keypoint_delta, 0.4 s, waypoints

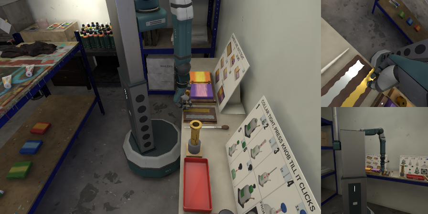R 110 698 832, 60 80 -6, -80 60 8, 3, tips 15 33 124, 16 57 124, 6 44 74. Base. Camera 735, -4 64 77, 100 6 0

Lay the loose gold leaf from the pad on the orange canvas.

R485492504506494493491505497t500497500i498514502m500500500 B500500500
